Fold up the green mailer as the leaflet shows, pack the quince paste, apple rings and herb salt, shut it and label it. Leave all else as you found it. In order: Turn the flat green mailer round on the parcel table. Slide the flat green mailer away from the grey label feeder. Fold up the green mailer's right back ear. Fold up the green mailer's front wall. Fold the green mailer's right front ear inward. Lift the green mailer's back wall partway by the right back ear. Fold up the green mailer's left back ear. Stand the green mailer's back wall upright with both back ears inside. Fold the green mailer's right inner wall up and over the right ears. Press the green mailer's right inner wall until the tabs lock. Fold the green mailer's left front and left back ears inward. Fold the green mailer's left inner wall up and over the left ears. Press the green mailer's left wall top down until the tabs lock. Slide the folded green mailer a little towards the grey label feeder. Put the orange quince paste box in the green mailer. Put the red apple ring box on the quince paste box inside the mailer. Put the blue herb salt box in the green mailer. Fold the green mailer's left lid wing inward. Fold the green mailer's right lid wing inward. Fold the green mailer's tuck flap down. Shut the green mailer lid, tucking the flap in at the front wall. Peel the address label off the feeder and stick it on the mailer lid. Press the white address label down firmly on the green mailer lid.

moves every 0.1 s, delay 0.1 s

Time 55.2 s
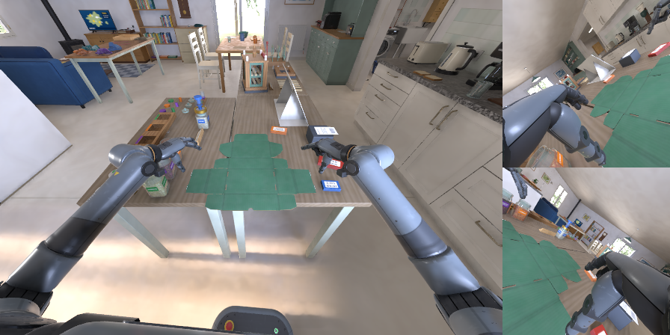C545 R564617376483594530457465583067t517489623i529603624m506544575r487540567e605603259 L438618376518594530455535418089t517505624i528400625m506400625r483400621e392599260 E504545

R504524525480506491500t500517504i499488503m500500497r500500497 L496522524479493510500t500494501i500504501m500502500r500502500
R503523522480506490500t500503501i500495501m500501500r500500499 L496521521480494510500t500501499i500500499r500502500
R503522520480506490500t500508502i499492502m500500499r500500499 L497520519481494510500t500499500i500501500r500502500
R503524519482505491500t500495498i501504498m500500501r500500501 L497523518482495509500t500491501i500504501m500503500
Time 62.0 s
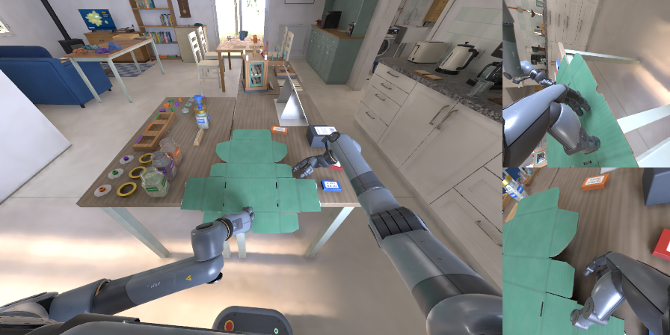C545 R555642379426554459497557582046t517504622i527589624m506544575r487540567e582593289 L487650325475573564404490475052t517488624i527419625m506418624r484418621e397607250 E504545

R477502500
R478501500 L500499500
R487501500 L500495500
R496501500 L500490501
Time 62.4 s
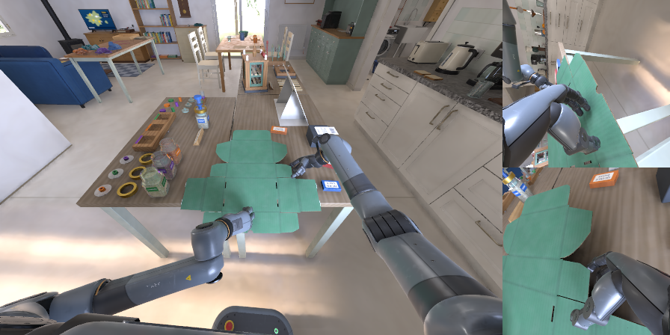C545 R547643379427554459497557582046t517504622i527589624m506544575r487540567e580595288 L487650325475573564404490475052t517488624i527419625m506418624r484418621e397607250 E504545

L500486502
L500485504
L499483512496501499500
L497483522491503498500t500502500i500498500m500499500r500499500
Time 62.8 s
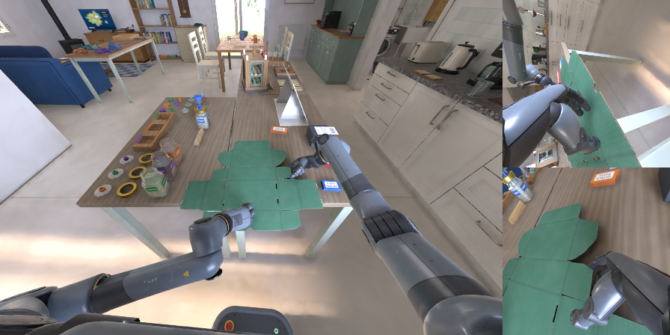C545 R546643379426554459497557582046t517504622i527589624m506544575r487540567e580596288 L487643328476574562404490475052t517488624i527419625m506418624r484418621e396605255 E504545

L496489528484505496500
L495495529478507494500t500503500i500497500m500497500r500498500
L495498529476508493500m500498500r500498500
L494498530475507493500t500502500i500498500m500497500r500497500
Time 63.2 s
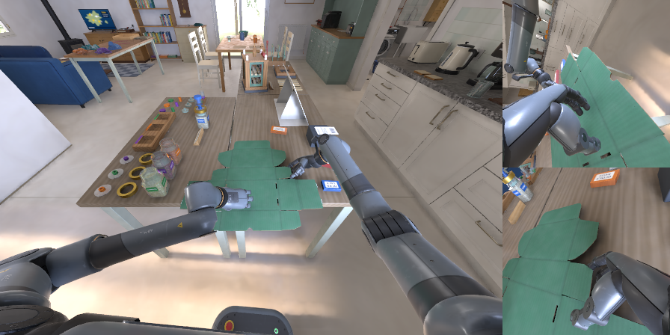C545 R546643379426554459497557582046t517504622i527589624m506544575r487540567e580596288 L485641339487591540401491487058t517490624i527416625m506416624r484417621e393592271 E504545

L494498531474507493500t500502500
L495498531475507493500t500502500i500498500m500498500r500498500
L497502529479506494500
L498508527484505495500
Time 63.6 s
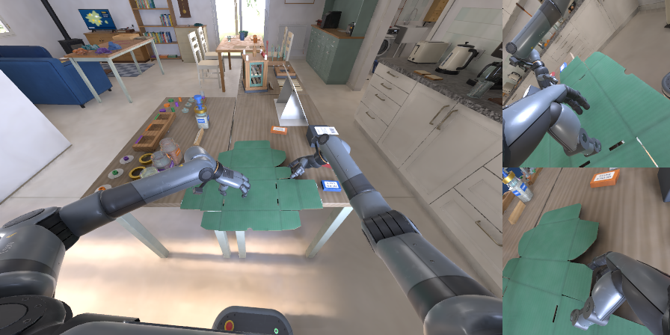C545 R546643379426554459497557582046t517504622i527589624m506544575r487540567e580596288 L483640350497599511400497498061t517492624i527415625m506414624r484414621e397585283 E504545

Ri500500499 L499513520491503497500
L500516513
L500516505
L500514501
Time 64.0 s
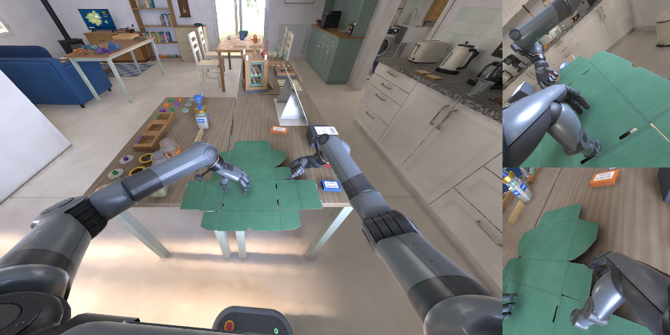C545 R546643379426554459497557582046t517504622i527589623m506544575r487540567e580596288 L483647358501600500400501502062t517492624i527414625m506414624r484414621e407587291 E504545

R499499500 L499514500500499500500
Ri500499501 L499516499
L498517499
hold
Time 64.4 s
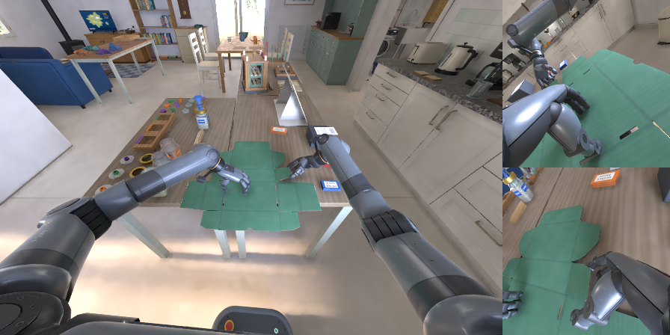C545 R546643379426554459497557582046t517504622i528590623m506544575r487540567e579596289 L483648359500600501400500501063t517494623i527414625m506414624r484414621e407588293 E504545

Lm500499501
Ri500498500
hold
Lt499498501
R499497499502500499500
R497489492505500497500i500498500 Lt499497501
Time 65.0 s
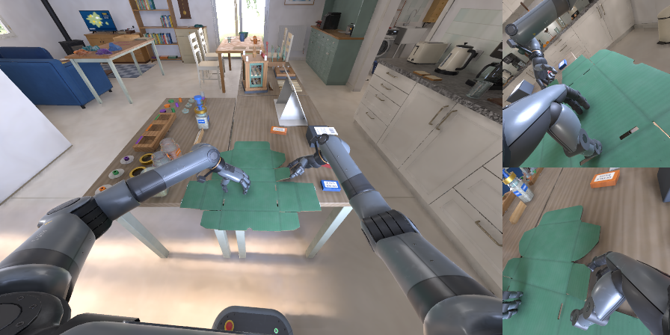C545 R546642379426554460497557582046t517504622i527589623m506544575r487540567e579596289 L484648359500600501400500501063t517494624i527414625m506414624r484414621e407588293 E504545

R492483489507498496500
R486482491508495497500e511510485 Lm500498501
R480485494508493497500i500498501 Lt498497500
R476490496507492497500
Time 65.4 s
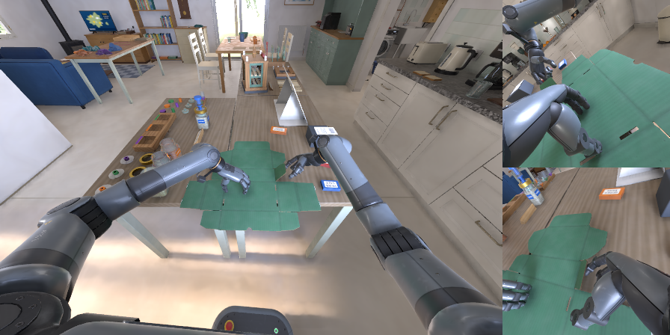C545 R541635374432564463495546589046t517504622i527589624m506544575r487540567e585602281 L483648359500600501400500501063t517494624i527414625m506414624r484414621e407588293 E504545

R474497497506494498500
R474504499504496499500i500499500
R475510501502497500500 Lt498496500m500498501
R476514502
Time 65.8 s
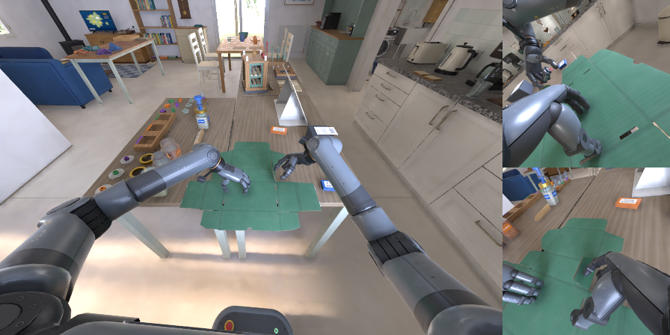C545 R532634372436568463490540591045t517504622i527587624m506544575r487540567e583604280 L483648359500600501400500501063t517493624i527414625m506414624r484414621e407588293 E504545

R479518503i500501499
R481522504
R487519504
R494510503i500502500
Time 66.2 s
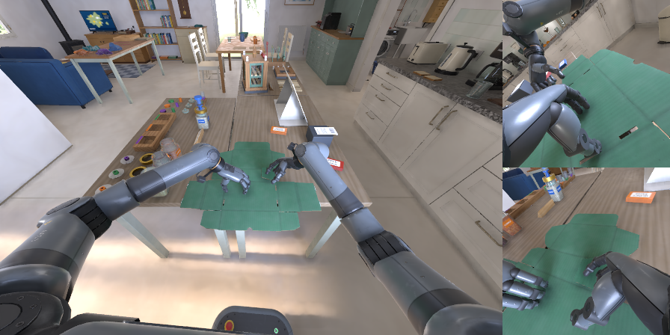C545 R523642373436567463489540591045t517504622i527587623m506544575r487540567e577606281 L483648359500600501400500501063t517493623i527414625m506413624r484414621e407588293 E504545

R503498502
R512486502i500502500
R518478501
R521476501
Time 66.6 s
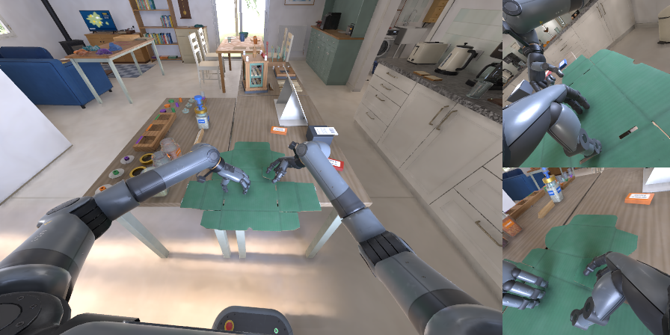C545 R527636372436568463489540591046t517504622i527589623m506544575r487540567e580605280 L483648359500600501400500501063t517493623i527414625m506413624r484414621e407588293 E504545

R521477500
R520477500 Lm500499501
R515483501
R507492502
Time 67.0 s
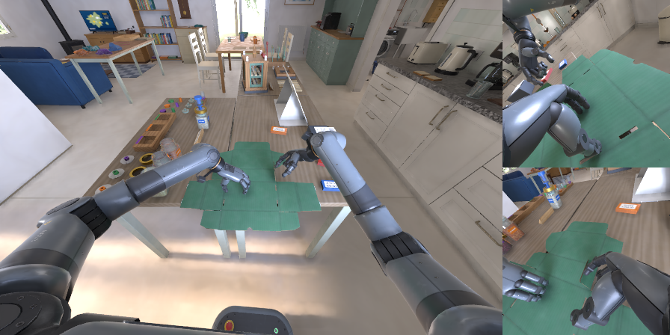C545 R535627371436568463489540591046t517504622i527589623m506544575r487540567e585603280 L483648359500600501400500501063t517493623i527414625m506413625r484414621e407588293 E504545

hold
hold
Lt498496500m500499501
hold
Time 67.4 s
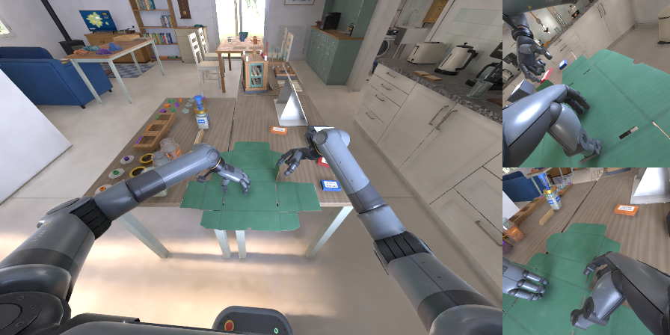C545 R536626371436568463489540591046t517504622i527589623m506544575r487540567e586603280 L483648359500600501400500501063t517493623i527414625m506413625r484414621e407588293 E504545

hold
R499504505
R499505506
hold
Lt498495501
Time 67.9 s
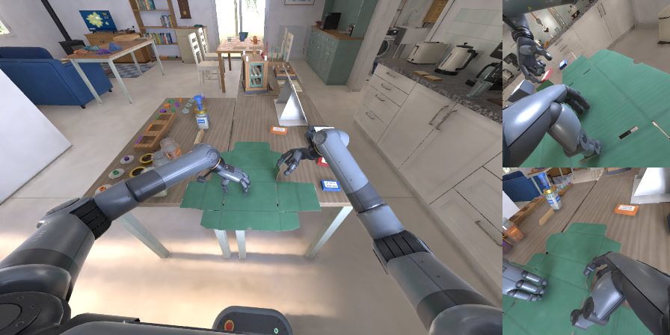C545 R536626372436567463489540591046t517504622i527589623m506544575r487540567e585602280 L483648359500600501400500501063t517493623i527414625m506413625r484414621e407588293 E504545

hold
hold
R502502481509498494500t500501498i500498498
R503503458519495489500t500504500i500495500r500500499 Lm500500501
R499505447523493488500t500501499i500498497
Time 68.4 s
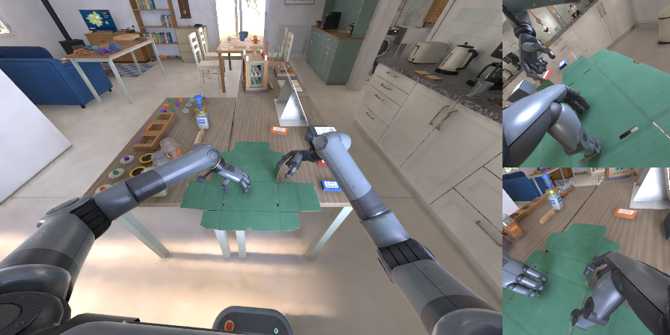C545 R537627363443577471489528595043t517505621i527587622m506544575r487540567e590608269 L484648359500600501400500501063t517493624i527414625m506413625r484414621e407587293 E504545

R494508450523493488500t500503495i500497496 L498517499t497496500
R484515455523493488500t500507500i499494500m500500499r500500499
R476521458523492488500t500500498i500499497m500500501r500500501 Lt497495500
R473524459523492487500t500502497i500500498m500500501r500500501
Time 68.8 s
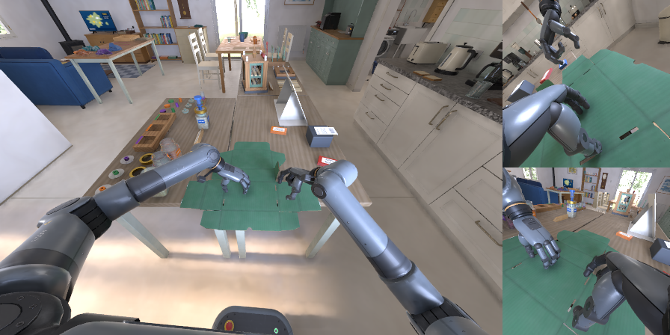C545 R532631345459591493482499598036t517510620i527582620m506544574r487540566e595614250 L484648359500600501400500500063t517493624i527414625m506414625r484414621e407588293 E504545

R472525459523493487500t501506498i500495498m500500499r500500499
R472526459523493488500t500499497i500500497m500499500r500500499
R473527461522493488500t500501494i500498495m500499500r500500501
R477527469518494490500t500504499i500496499m500500499r500500499
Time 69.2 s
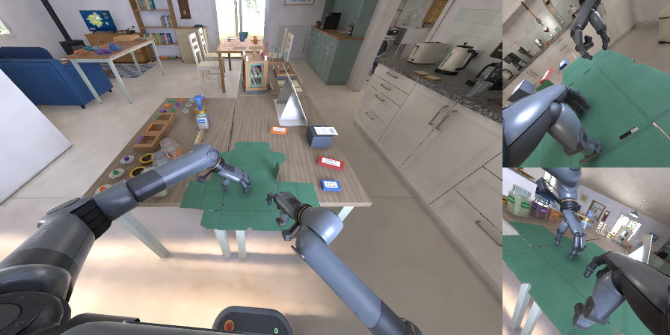C545 R521641327476594523469470590033t517512616i527580616m506543575r487540566e592619226 L484648359500600501400500500063t517493624i527414625m506414625r484414621e407588293 E504545

R483528480513495492500t500499498i500500498m500501500r500500501
R491527495507497496500t500502500i500498499r500501500 Lt497494499m500499500
R497522509502499499500t500509498i499492497m500500498r500500498
R500513519t500500499i500501500m500500501r500500501
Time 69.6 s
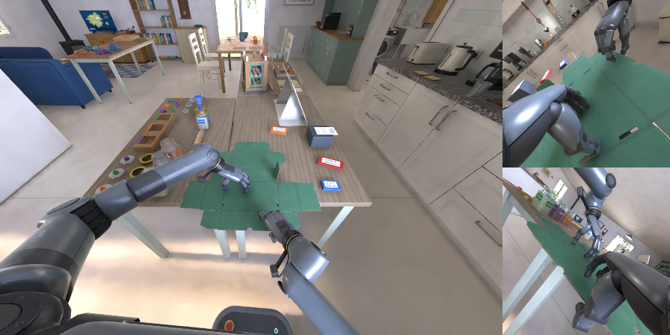C545 R516652320483591537461459582030t517514613i527578614m506544574r487541566e584620209 L484648360500600501400500500063t517493623i527414625m506413624r484414621e407588293 E504545

R501503522t500504499i500497499m500500499r500500499
R501492517497500499500t500503499i500498499m500500497r500500497 Lm500500501
R500481511494500497500t500503499i500497499r500500497 Lt497494501
R499476511493500497500t500503499i500500499m500500497r500500497 Li500501500
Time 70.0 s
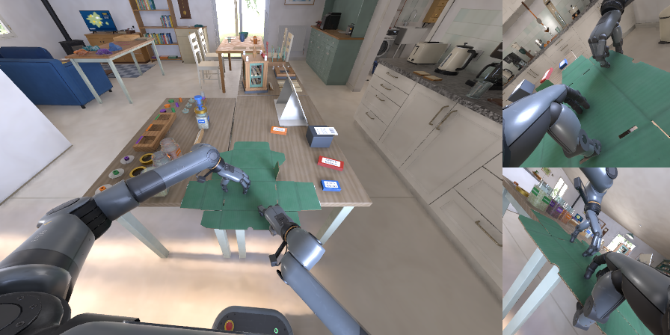C545 R516651326484592535461461583026t518516612i526573612m506544572r487541564e584621216 L483648360500600501400500500063t517493623i527413625m506413624r484414621e407588293 E504545

R499476514494500497500t500499495i501505497m500500504r500500503
R499477517495500498500t500497497i501507500r500500504 Lm500500501
R499482516t499497498 Lm500500501
hold
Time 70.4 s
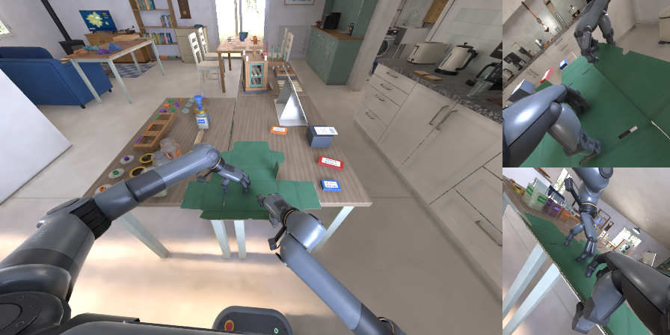C545 R516641330487595528460469586032t518512610i527578611m506544575r487540566e587622227 L484648359500600501400500500063t517493624i527414625m506413624r484414621e407588293 E504545

Rt499500499
hold
R500502503t499502499 L500502502500500500500m500501501
Rt499503499
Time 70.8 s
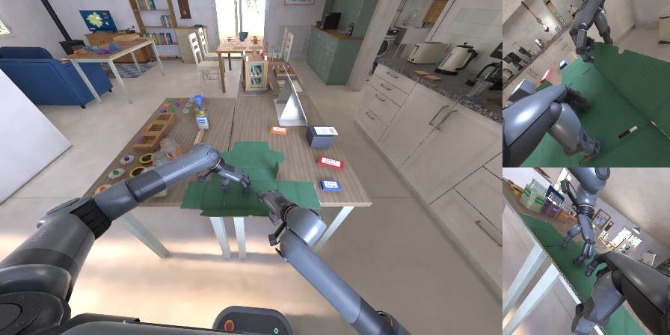C545 R516640331487595528460469586035t518510610i527580612m506544575r487540567e587622230 L483648359500600501400500500062t516492624i527414625m506413625r484414621e407588293 E504545

Rt499503499 Lt499498500
Lt502503500i500499500
R499499499500500500500t500502499 Lt502503500
R499499500t500502500 L499506498t503504500
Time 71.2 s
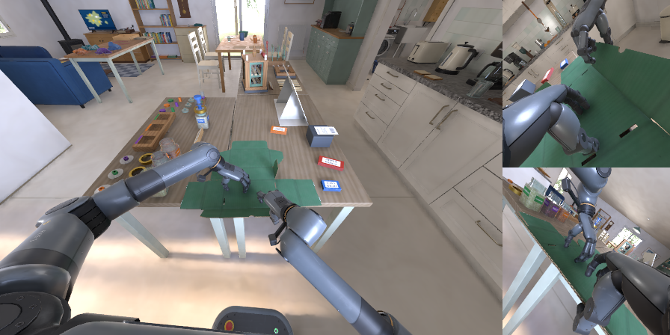C545 R516640331487595528460469586033t517512610i527580612m506544575r487540567e587622229 L484647359500600501400500500059t515490624i527415625m506415625r484414621e407587292 E504545

R499496500499500499500 L498514497498501499500t503504500m500499500
R499491502498499499500 L496522495498502499500t503504500
R500488510 L496522494498501500500t503504500m500498500
R500487519t500502499
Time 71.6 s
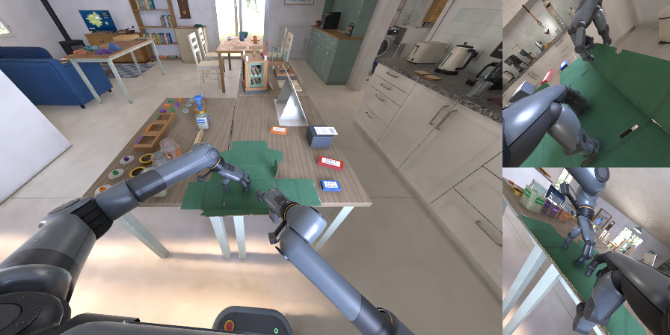C545 R516638332487595527459470586033t517512610i527580612m506544575r487540567e587622231 L484648360501600502400501502060t515491623i527414625m506415625r484414621e407588293 E504545

R499490525
R500493527 Lt505504500m500497500
R499497528 L494521496t506504501
R500502528 L495521496
